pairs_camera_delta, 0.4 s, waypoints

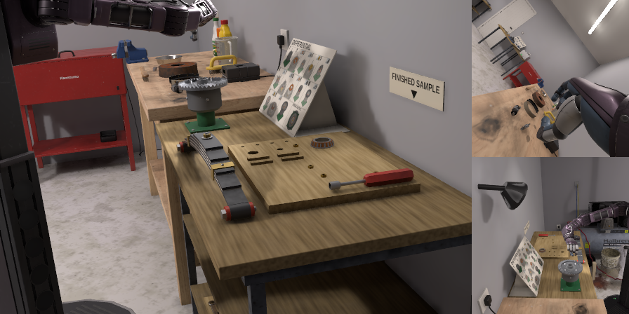R -166 -435 2050, -4 59 80, -50 -71 50, 21, tips 14 16 90, 13 63 92, 5 36 62, -9 34 56, -18 33 50. Base. Camera 514, -7 -95 -31

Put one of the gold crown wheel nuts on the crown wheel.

position x=+35 y=-49 z=-17 rotation rx=+16.8 ry=+7.6 rz=+3.1 grip=+1 thumb thumb_x=+0 thumb_y=+0 thumb_z=+0 index index_x=+0 index_y=+1 index_z=+0 middle middle_x=+0 middle_y=+0 middle_z=-1 ring ring_x=+0 ring_y=+0 ring_z=+0 little little_x=+0 little_y=+0 little_z=+0
